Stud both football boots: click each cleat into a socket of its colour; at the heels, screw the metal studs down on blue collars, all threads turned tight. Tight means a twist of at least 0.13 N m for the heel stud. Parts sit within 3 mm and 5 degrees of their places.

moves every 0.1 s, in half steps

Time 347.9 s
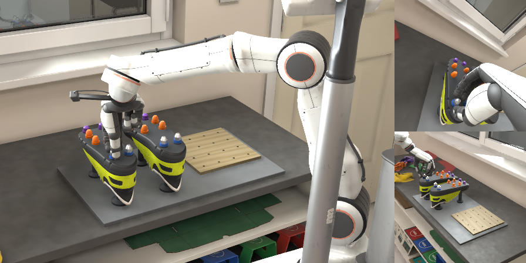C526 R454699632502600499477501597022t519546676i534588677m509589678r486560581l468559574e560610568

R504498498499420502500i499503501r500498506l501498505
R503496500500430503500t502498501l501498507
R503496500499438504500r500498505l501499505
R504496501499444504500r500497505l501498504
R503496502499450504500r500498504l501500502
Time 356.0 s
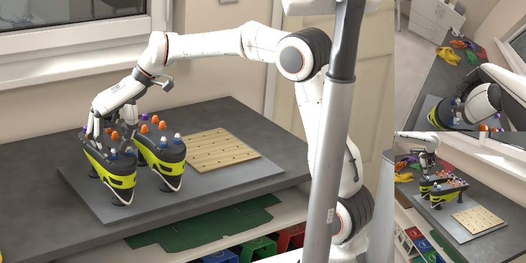C526 R454699633501600500404500473016t521548677i534586678m509585678r486557594l470555584e562612581

Rt500505500i499500500m500495500
R503498500500500500500t500501500m500495500
Rt501504498i499497499m500499499
Rt501514496i499490498m500495497r500501497l500501498
R504498498500514500500t502521493i498487496m500491495r500500496l501501496
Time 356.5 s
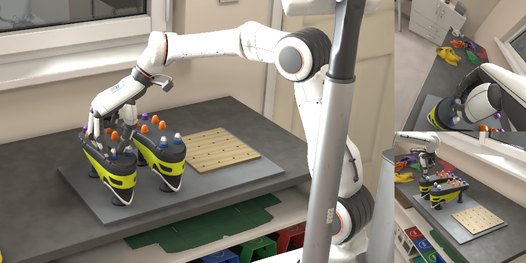C526 R454699633501600499403501474010t521551676i534584678m509581677r486557592l470556583e561612581

R504498498500532500500r500500496
R504498498500546500500t503521493i498488496m499490496r500500496l501501496
R505498496500552500500t505524491i498488496m499489495r500500496l501501497
R504498498503554500500t506527490i498487496m499486494r500501496l500501497
R502498497503554500500t508527490i497487495m499486493r500501496l500501497
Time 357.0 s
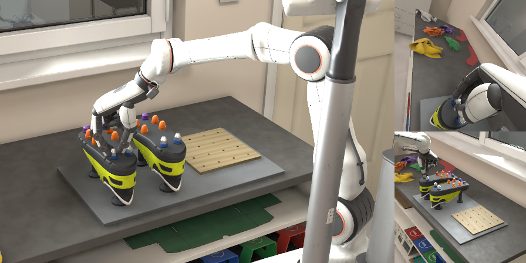C526 R454699632501600499402501518007t517553676i535581678m509582678r486557586l470558577e568609574

R502498497502550501500m499486493r500501496l500501497
R502498497502546501500t511527490r499501496l500501497
R501496498501544498500
R501496498501546498500t513521493i497491497m500487494r499501497l500501497
R503498500501546498500t514519494i497493497m500487494r500502498l500501498
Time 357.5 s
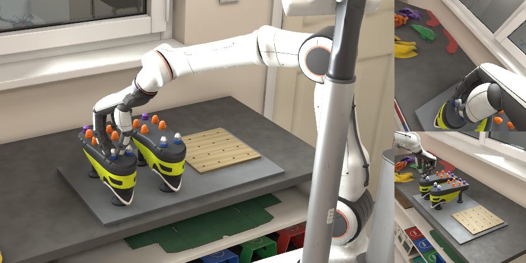C526 R454699631500600499418501558006t514554675i534579677m509583678r486559580l469559573e571607568

R502498501501548498500t515519494
R502498501500548497500t515520494m499484493r500502499
R503498502498552499500t516523492i497492497m499482492
R505498504498564499500t517525491i497492497m498480491
R505498504500574497500m498480490
